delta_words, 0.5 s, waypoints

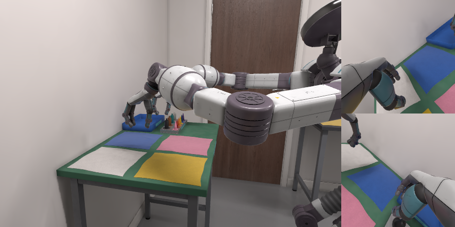R -52 272 1302, 1 100 -1, -100 1 3, 33, tips 21 31 153, 30 85 154, 6 85 154. L -141 262 997, 0 100 0, 93 0 -36, 53, tips 21 -21 153, 30 -95 155, 6 -95 155. Base. Camera 413, 0 21 98, 100 0 0

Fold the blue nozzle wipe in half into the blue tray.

R left 13 down 1 near 44 cw 2 close 1t500500500i500500500m500501501 L right 23 down 11 away 69 cw 3 open 1t500500500i500500500m500500500 B500500500
